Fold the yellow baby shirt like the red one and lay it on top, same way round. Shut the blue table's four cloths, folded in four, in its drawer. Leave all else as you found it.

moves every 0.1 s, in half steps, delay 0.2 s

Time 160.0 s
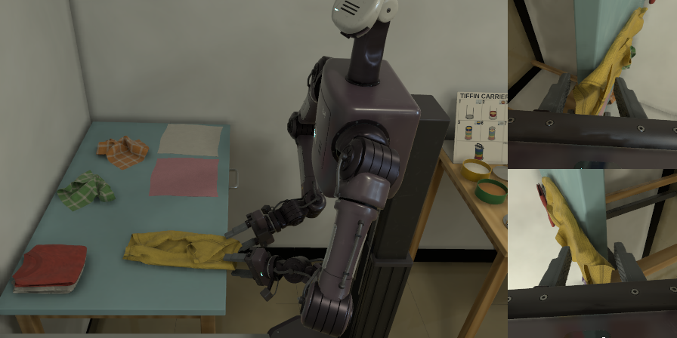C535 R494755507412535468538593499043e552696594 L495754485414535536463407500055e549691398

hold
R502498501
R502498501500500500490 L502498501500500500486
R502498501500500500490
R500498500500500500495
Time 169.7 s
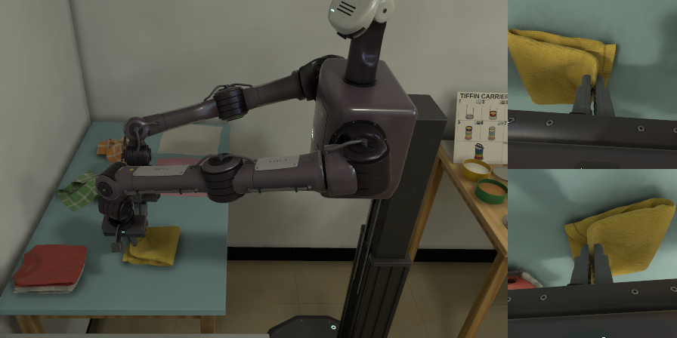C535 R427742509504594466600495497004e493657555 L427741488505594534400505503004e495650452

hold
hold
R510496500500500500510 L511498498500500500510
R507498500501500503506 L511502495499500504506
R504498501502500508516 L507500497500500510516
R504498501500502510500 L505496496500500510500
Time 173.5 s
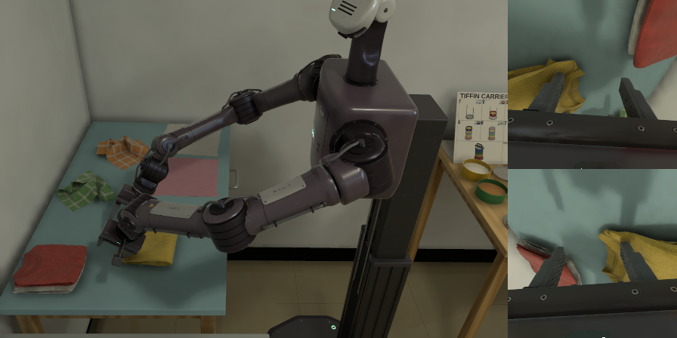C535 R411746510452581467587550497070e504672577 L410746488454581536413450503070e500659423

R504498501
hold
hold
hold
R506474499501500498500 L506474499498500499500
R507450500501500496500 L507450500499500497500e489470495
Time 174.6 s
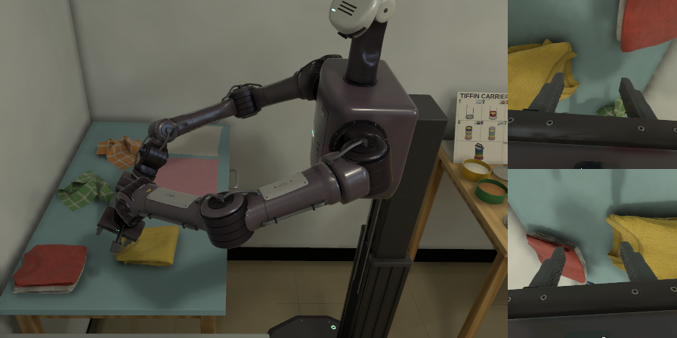C535 R415732512459585467590543497070e503668581 L415732486461585535410457503070e499651417

R557476534500500478500e501480523 L554476464499500480500
R555476533500500478500 L553476466499500480500
R554476535499500480500 L553476466499500480500
R554476535499498480500 L552474467500500478500
R551478532499498480500 L549478468499500480500
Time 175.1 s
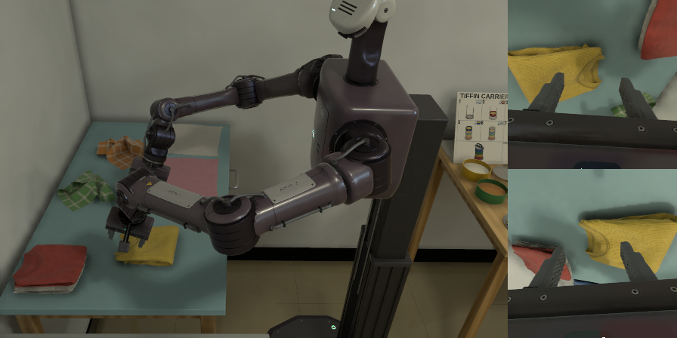C535 R428726521474591467596527496070e505664590 L427726477476591535404473502070e502646407

R532486520499500487500e497484508 L531486480499500487500
L512494494
R503498499501500498500
hold
hold
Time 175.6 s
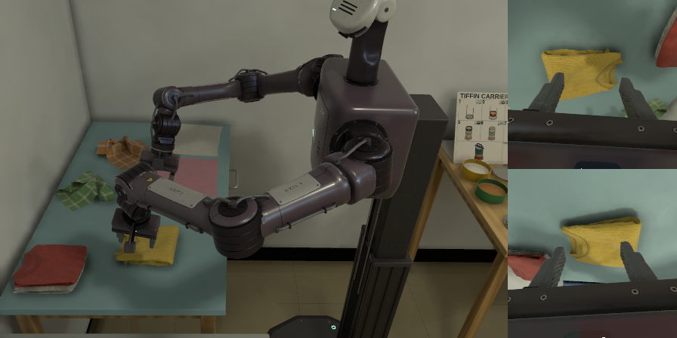C535 R435723525483593466598517497070e506661593 L434723472485593534402483502070e503644404

R504504491503486502500e486488488 L513498495501500503500
R504508483506474502500e478478480 L523498491499500504500
R504506481508470503500e475480473 L527500489499500504500
R504508481509470504500 L526500491499500504500
R502510482508470503500 L526500491499500504500
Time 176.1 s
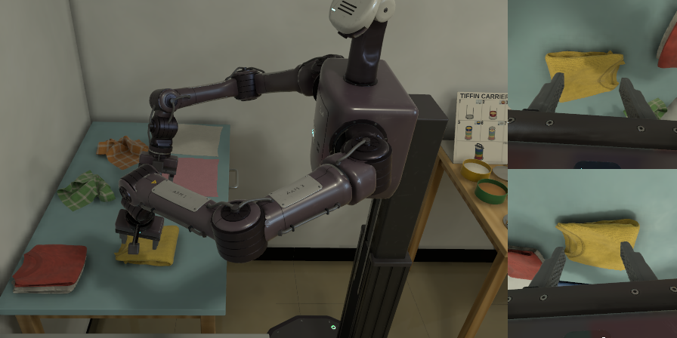C535 R435724522487594468597518513070e503658590 L437723471482592534402480503070e506644400

R502508482508468503503 L526498491499500504500
R504508483508468503500e478482465 L526498491499500504500
R502506482508470503500e478472468 L526498491
R502508482508470503500 L526500491499500504500
R503508485509470504500 L525500493
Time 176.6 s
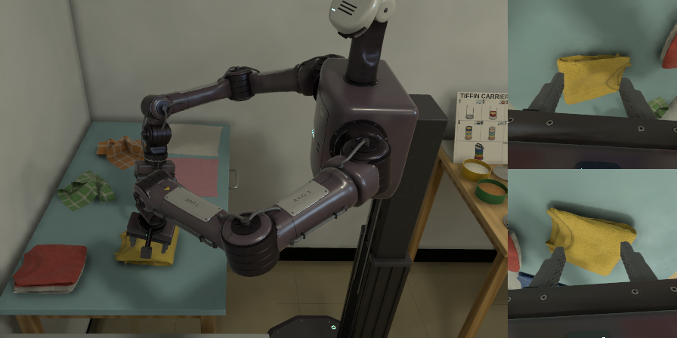C535 R435727517493596472588519543070e497654582 L444723468479592534403477503070e511645394

R504508483509470504500 L526500491499500504500
R502508482508470503500 L526498491499500504500
R503508485508470503500 L526498491499500504500
R503508485508470503500 L525498493499500504500
R503508485508470503500 L525500493499500504500
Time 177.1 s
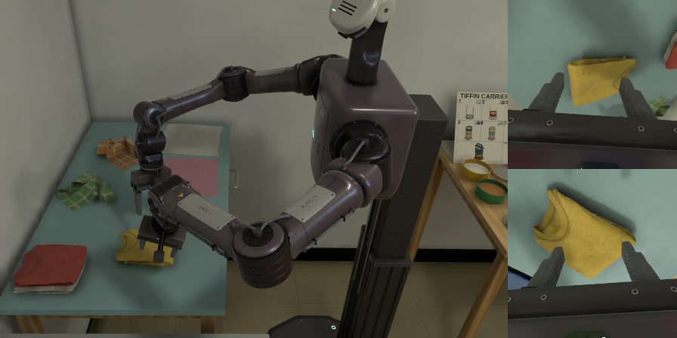C535 R435730512498598479571516568073e493651573 L450723466475591533404472503070e517645388

R501508484508470503500 L525500493499500504500
R503508485508470503500 L526500491
R503508485508470503503 L526498494501500503500
R501508484508470503500 L526498494499500504500
R501508484509470504500 L525498493499500504500e517496485
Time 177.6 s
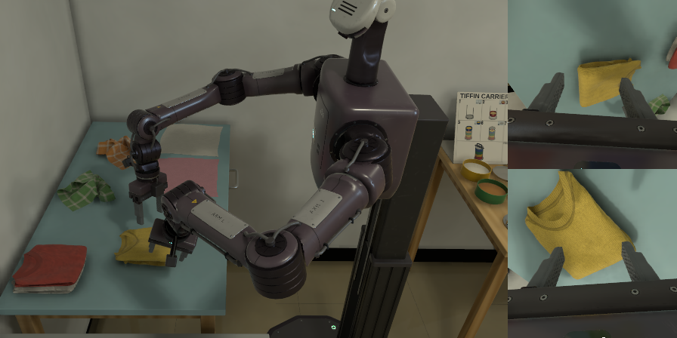C535 R435733507501599487545511588073e491649562 L457723463471590533405469503070e522645383

R503508485509470504500 L525500493499500504500e516496487
R503506485508470503500e497482447 L525498493499500504500e516496487
R503506485508470503500e497476447 L526498494499500504500
R502506487508470503500e501486445 L525498493499500504500
R502508487508470503500e504496445 L525500493499500504500
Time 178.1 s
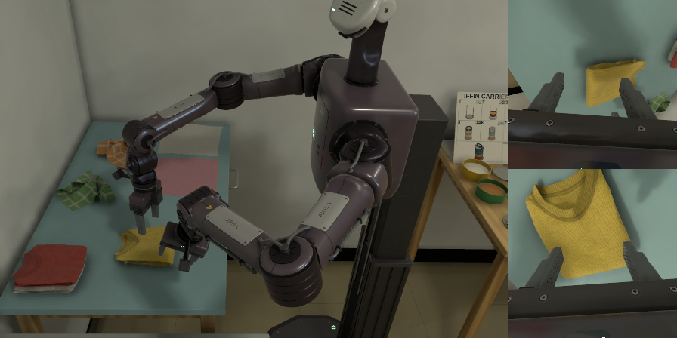C535 R434735503501600495520505598076e490645550 L463723461468589533406465503070e528644379

R500510486508472503500 L529502496499500504500
R501526491503482502500 L549518500500500510500
R503542495 L570532507500500517500
R504550498 L581536512499500519500
R505546496500502500500 L577534512500500517500
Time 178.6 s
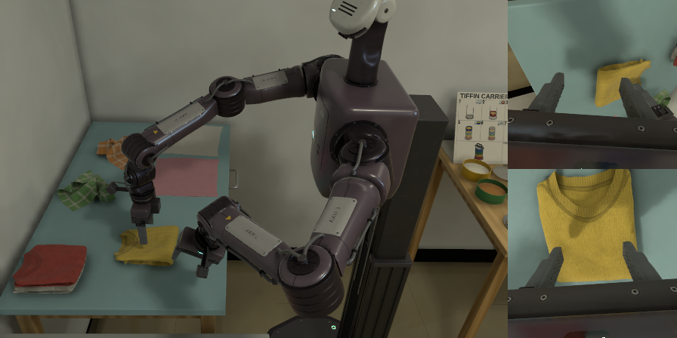C535 R433742499500600500501500600076e492647539 L474727459460586532410457503070e538645374

R504532498e528530439 L554526510501500513500
R506516499e518518466 L529516508500500510500
R504512505e511512484 L516512509502500508500
R505514506 L515510513500502507500
R507512505 L516510511500502507500
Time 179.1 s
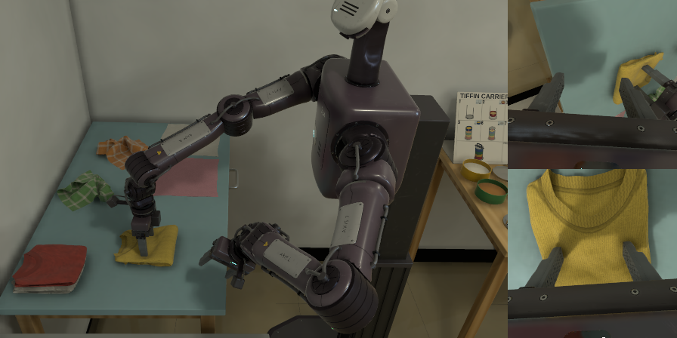C535 R433751498500600500501500600076e497653527 L487734462450580533416446502070e547648371

R507510505 L516508509500500507500
R507508505 L511504502
L503502502
hold
hold
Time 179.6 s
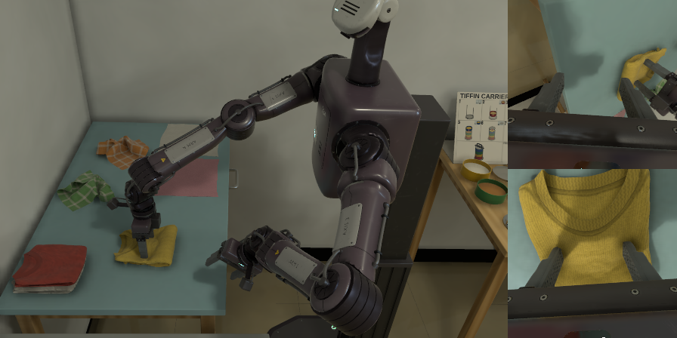C535 R433752498500600500501500600076e498655525 L490736463447578533418443503070e548650371

hold
hold
L501500503
hold
hold
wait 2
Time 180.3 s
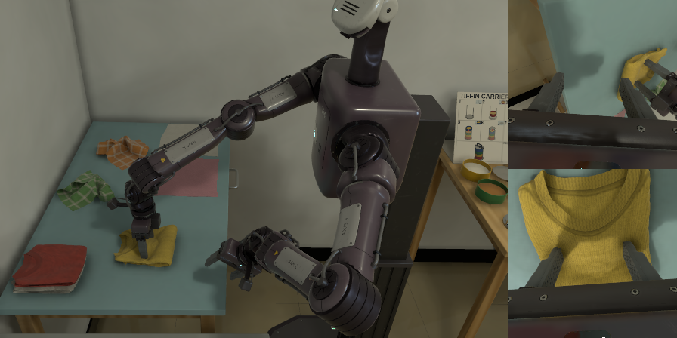C535 R433752498500600500501500600076e498655525 L490736463447578533418443503070e548650372

hold
R523516509e485498533
R533510505e472490561 L501498503
R538506504e474492562
R537506503
R539506503
R540506501
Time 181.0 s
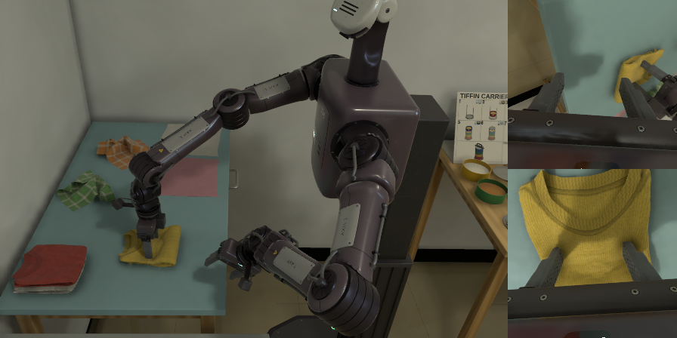C535 R438752498499600500501500600076e493652539 L489736464447578533418443503070e548650372

R538506502
R535506502
R534506504
R534506504
R525506503
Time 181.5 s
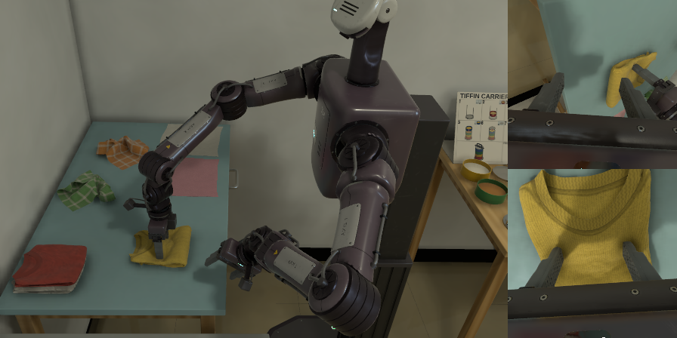C535 R446752498499600500501500600076e491651548 L489736463447578533418443503070e548650371

hold
hold
hold
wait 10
R522506503 L509510504502500508500
R535506502 L515520506501500516500
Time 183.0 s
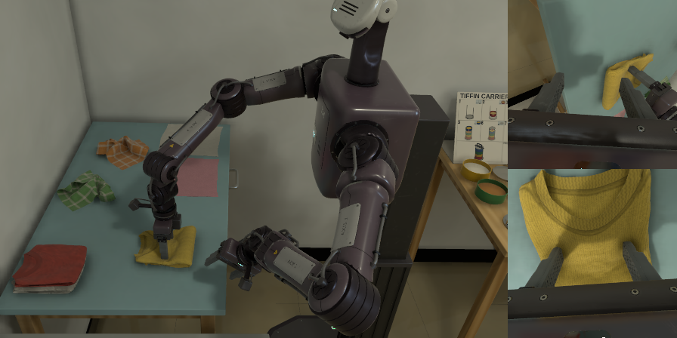C535 R448752498500600500502500600076e491651549 L489736463447578533418443503070e548650371

R541504504 L518522505501500520500
R541506504 L519520504501500520500
R539506503 L518522502499498519500e492532512
R539506503 L515522503499498519500e489536516
R539506503 L515522503501500520500e492540519
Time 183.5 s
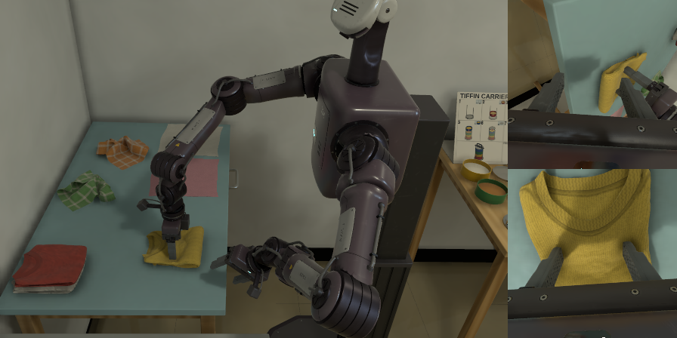C535 R456752498499600500502500600076e491651555 L493741464436569534427431502070e549658374

R539506503 L518520502501500520500
R540506501 L519520504499498519500
R539506503 L518520505500498517500
R539506503 L510516507500498517500
R539506503 L502510508499498516503
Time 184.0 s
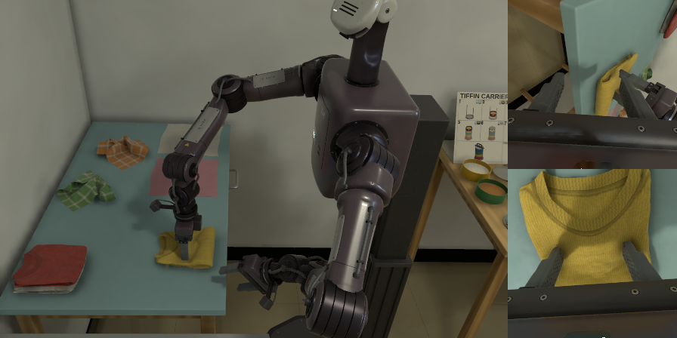C535 R465752497500600500502500600076e491652560 L498748464425557533440420502070e548669379

R539506503 L500510510499496516500
R539506503 L500510510499496516505
R539506503 L502508511499496516500
R539506503 L502508508499496516500
R539506503 L502510508499496516500e515532525
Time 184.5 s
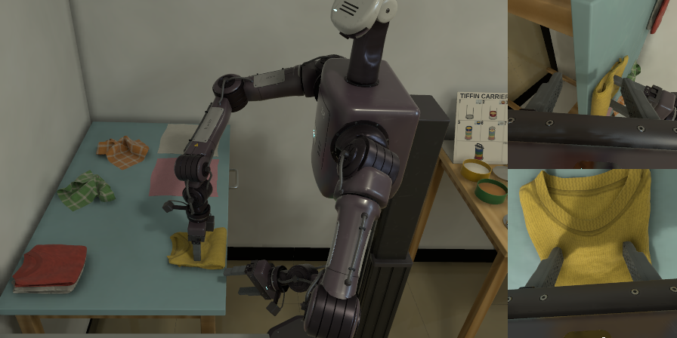C535 R474752497500600500502500600076e492653563 L498751466416544531454411501075e548680386

R539506503 L502510508499496516504e522532525
R539506503500498500500 L503508509497496515500e519530525
R539506503 L503508509498498513500e516528523
R539506503e502504501 L503504507499498509500e510516514
R535506502
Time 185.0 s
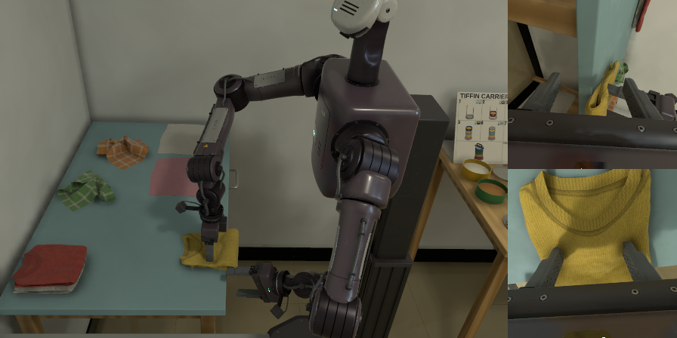C535 R484752497499600500501500600076e493654564 L499754469409531527468405501079e553688393

R523506501
hold
hold
hold
L502500501
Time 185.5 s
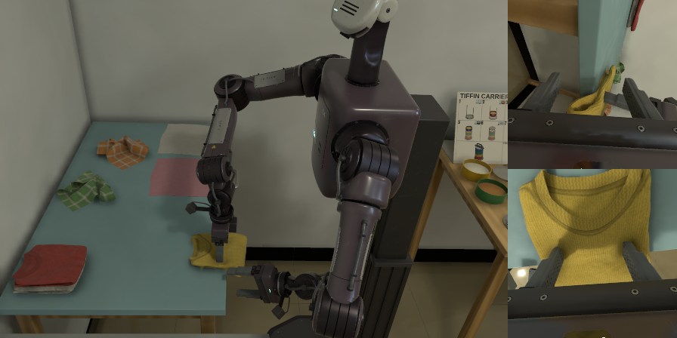C535 R488752497499600500501500600076e493654565 L499754469408529527470405501079e554689394

hold
hold
hold
hold
hold
